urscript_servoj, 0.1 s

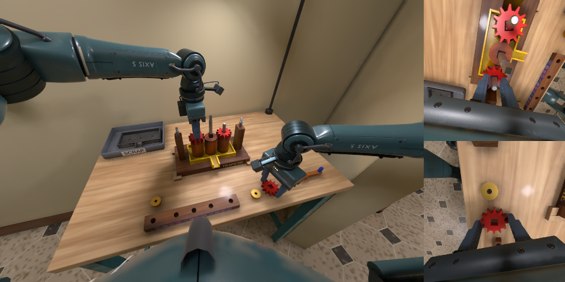R joints 96 59 -107 128 -95 79 -46, 348 -217 19, 0 0 -100, 91 42 0, 54. L joints 113 12 -111 79 -64 80 -18, 496 23 139, 0 0 -100, -98 -19 0, 25. Torso joints 263. Base. Head -4 42. Camera 113 -5 438, 74 -5 -67, -7 -100 0
servoj([1.6677, 1.0272, -1.8711, 2.2364, -1.6635, 1.3708, -0.7965]) # right
rq_move(129) # right
servoj([1.9754, 0.2035, -1.9395, 1.3797, -1.1212, 1.3896, -0.3167]) # left
rq_move(197) # left
set_torso([0.263])
set_base([0.000, 0.000, 0.0000])
set_head([-0.0656, 0.7292])

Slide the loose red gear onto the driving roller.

servoj([1.6831, 1.0315, -1.8582, 2.2425, -1.6426, 1.3871, -0.7981]) # right
rq_move(152) # right
servoj([1.9871, 0.2043, -1.9312, 1.3751, -1.1129, 1.4046, -0.3197]) # left
